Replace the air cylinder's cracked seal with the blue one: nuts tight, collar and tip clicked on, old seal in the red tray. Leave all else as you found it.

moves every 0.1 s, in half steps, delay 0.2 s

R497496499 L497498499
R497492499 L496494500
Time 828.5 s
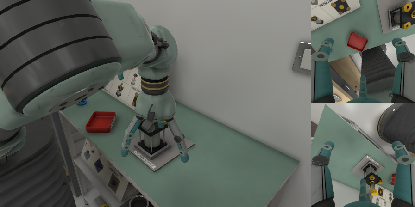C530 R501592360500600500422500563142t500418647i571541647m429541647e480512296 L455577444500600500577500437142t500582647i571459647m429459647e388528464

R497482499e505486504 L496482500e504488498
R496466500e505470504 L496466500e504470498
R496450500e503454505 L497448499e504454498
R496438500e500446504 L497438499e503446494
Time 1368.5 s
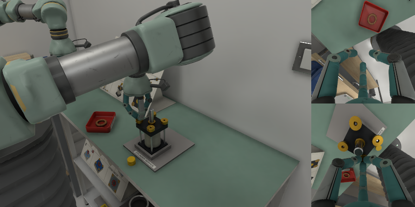C530 R486603410500600500447500415012t500485646i511507646m488507646e513522348 L417586456500600499570500428034t500525646i521487647m478487647e349528474

R501508497501416502500
R500516496500466500500i501500500
R500514496500532500500
R500508496500582500500
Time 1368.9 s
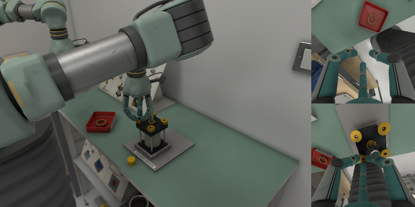C530 R487604410500600500498500400016t500484647i514508647m486508646e513521349 L417586456500600499570500428034t500525646i521487647m478487647e349528474

R500508496500614500500
R501506497500626500500
R501506497499630498500m498499501
R500504496499622498500
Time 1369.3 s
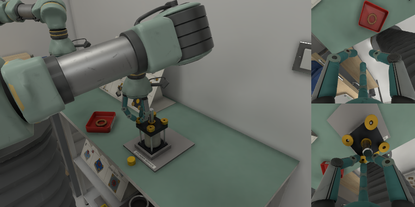C530 R486605410500600501444500417016t500484646i515508646m487509646e513524348 L416586456500600499570500428034t500525646i521487647m478487647e349528474

R500496496500586500500i499501500m497499501
R502488495500538500500
R501488497500472500500m497499501
R501490497500420500500m498499501
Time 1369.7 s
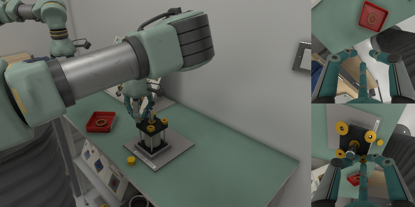C530 R486604410500600500409500458017t500483647i514509646m485509647e514526347 L417586456500600499570500428034t500525646i521487647m478487647e349528474

R498494496500388500500m501500500
R498496496500378500500
R498496496500374500500
R499498498501380502500
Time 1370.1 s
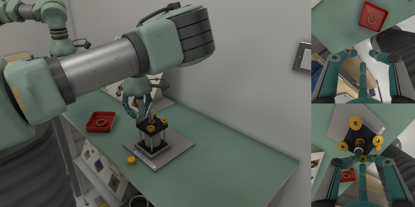C530 R486603410500600500447500415017t500483647i514509646m485508647e513523348 L417586456500600499570500428034t500525646i521487647m478487647e349528474

R501508497501416502500
R501516497500464500500
R500514496500530500500
R500508496500582500500e500512504
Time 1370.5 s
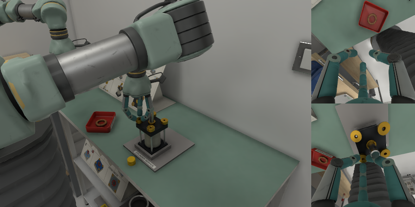C530 R486605410500600500499500400017t500483647i514509646m485508647e513522348 L417586456500600499570500428034t500525646i521487647m478487647e349528474

R500506496500616500500i500499500e503516501
R500506496500626500500
R500506496500630500500
R502506495500622500500
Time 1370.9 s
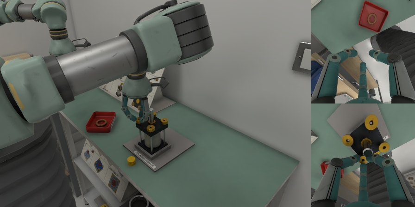C530 R486605410500600501444500417017t500483647i515508646m486509646e513523348 L416586456500600499570500428034t500525646i521487647m478487647e349528474

R502506495498586501500
R500506496498544501500
hold
hold
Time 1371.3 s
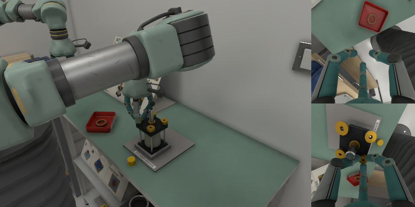C530 R486605410500600501409500459017t500483647i515508646m486509647e514526348 L416586456500600499570500428034t500525646i521487647m478487647e349528474

Ri499501500
R500504496m499498500
R500496496i499501501
R500486496500496500500
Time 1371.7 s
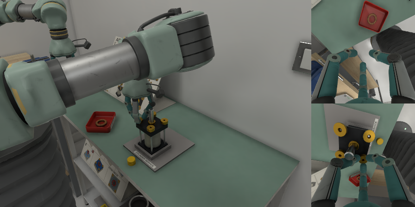C530 R486605410500600500408500460017t500483647i515508646m486509646e514526348 L417586456500600499570500428034t500525646i521487647m478487647e349528474

R501486497500460500500
R501488497500418500500
R498494496502386499500i500499499m501501500
R498496496502376499500
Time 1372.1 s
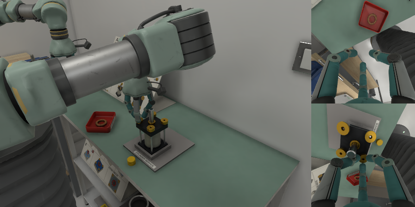C530 R487603410500600500419500441017t500483647i514509647m485507647e514524348 L417586456500600499570500428034t500525646i521487647m478487647e349528474

R500498496500374500500
R501498497500380500500
R501508497500416500500
R499516498501464502500
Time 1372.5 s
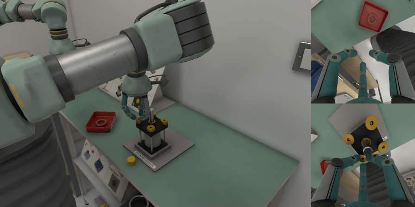C530 R487603410500600500482500402017t500483647i514508646m486508647e513521348 L417586456500600499570500428034t500525646i521487647m478487647e349528474

R500516496500530500500
R500508496500582500500
R500506496500616500500
R500506496500626500500
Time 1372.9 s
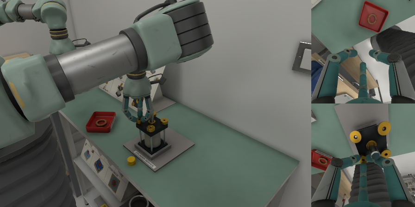C530 R486605410500600500479500402017t500484646i514508646m486509646e513522348 L416586456500600499570500428034t500525646i521487647m478487647e349528474

R500506496500630500500
R500504496500622500500i500501501
R500496496498586501500m499498501
R500488496498538501500
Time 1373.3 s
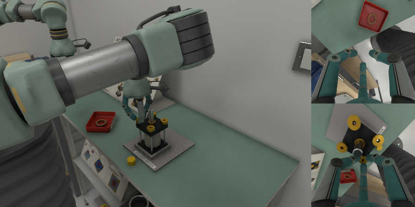C530 R486605410500600501417501443017t500483646i514508646m486509646e514526347 L417586456500600499570500428034t500525646i521487647m478487647e349528474

R501486497500472500500i500501500
R501488497500420500500
R498494496500388500500
R498496496500378500500m500501499
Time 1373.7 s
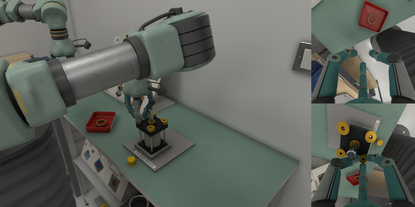C530 R487603410500600500419500441017t500483647i515509647m485508647e514525347 L417586456500600499570500428034t500525646i521487647m478487647e349528474

R499498498502374499500
R501498497503380501500
R501508497501416502500
R500516496500464500500
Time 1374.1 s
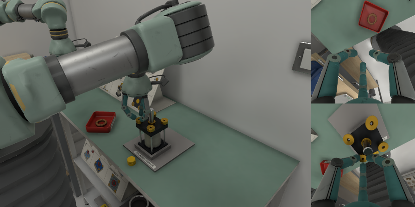C530 R486603410500600500482500402018t500483647i515509647m485508646e513522348 L417586456500600499570500428034t500525646i521487647m478487647e349528474

R498516496500530500500e500512504
R500508496500582500500
R500506496500614500500i499499500
R500506496500626500500m500499501
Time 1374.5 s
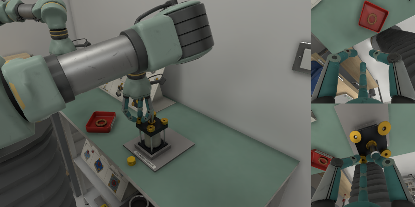C530 R486605410500600501479501402018t500484646i515508647m486509646e513522348 L416586456500600499570500428034t500525646i521487647m478487647e349528474

R500506496498630501500
R500504496498624501500
R500494496498586501500
R500486496499538498500i498500499m500498500
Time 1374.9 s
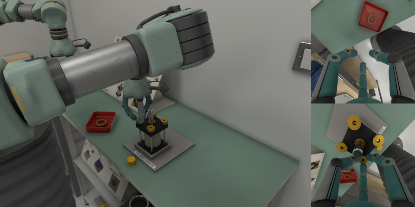C530 R486605410500600501418500443018t500484646i516508647m486509647e514526348 L417586456500600499570500428034t500525646i521487647m478487647e349528474

R500486496500472500500m500498500
R501490497500420500500i499500500
R499494498500388500500m501500500
R499496498500378500500m500501500
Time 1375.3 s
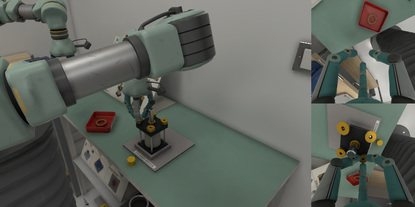C530 R487603410500600500419500441016t500483647i514508646m486507647e514524347 L417586456500600499570500428034t500525646i521487647m478487647e349528474

R500498496500374500500
R501498497501380502500
R501508497501416502500
R499516498503464501500
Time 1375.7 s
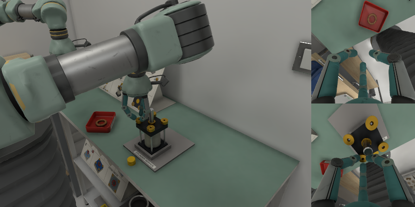C530 R486603410500600500482500402017t500483647i514508647m486508647e513521348 L417586456500600499570500428034t500525646i521487647m478487647e349528474

R498516496500530500500
R500508496500582500500
R500506496500616500500i500501500
R500506496500626500500
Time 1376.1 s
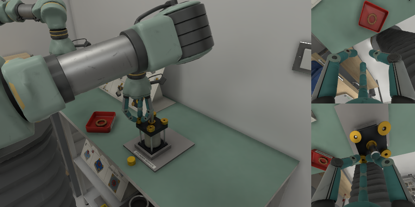C530 R486605410500600500479500402016t500483647i514507647m487509646e513523348 L416586456500600499570500428034t500525646i521487647m478487647e349528474

R500506496499628498500
R500504496497622499500m498499501e503520501
R500496496498586501500
R500488496500538500500
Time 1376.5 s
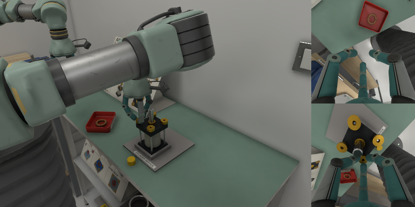C530 R486605410500600500418500443017t500483647i515508647m487509646e514526348 L417586456500600499570500428034t500525646i521487647m478487647e349528474

R501488497500474500500
R501490497500420500500m499498500
R498494496500388500500m500500499
R498494496502376499500
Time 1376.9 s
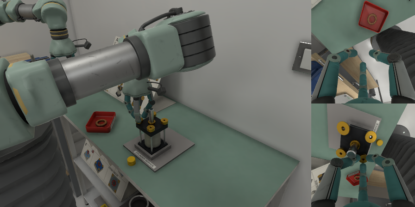C530 R487604410500600500419500441018t500483647i514509647m485508647e514525348 L417586456500600499570500428034t500525646i521487647m478487647e349528474

R498496496502374499500m501501500
R501500497501380502500
R501508497501418502500
R501516497500466500500
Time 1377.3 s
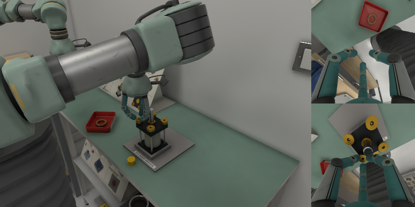C530 R486603410500600500482500402017t500483647i514509647m485508647e513522348 L417586456500600499570500428034t500525646i521487647m478487647e349528474

R501514497500530500500
R500508496500582500500
R500506496500614500500i500499500
R500506496500626500500
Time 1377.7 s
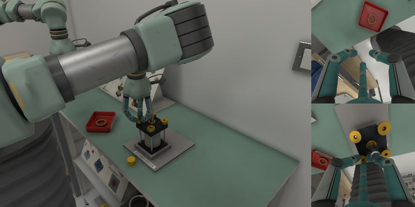C530 R486605410500600500479500402017t500484646i515509647m486509647e513523348 L416586456500600499570500428034t500525646i521487647m478487647e349528474

R501506497498628501500m499499500e503522501
R500504496498622501500i499500500
R500496496499586498500m499498500
R500486496499538498500
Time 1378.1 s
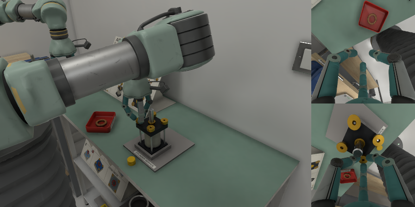C530 R486605410500600501418500443017t500484646i515508647m486509646e514526348 L417586456500600499570500428034t500525646i521487647m478487647e349528474

R500486496500474500500
R500490496500420500500
R500494496500388500500m501500500
R499496498500376500500
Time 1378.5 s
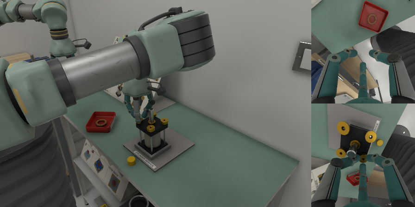C530 R487604410500600500419500441017t500483647i514508647m485507647e514525347 L417586456500600499570500428034t500525646i521487647m478487647e349528474

R499496498501374502500
R499498498501380502500m500501500
R501498497501418502500
R501498497500458500500
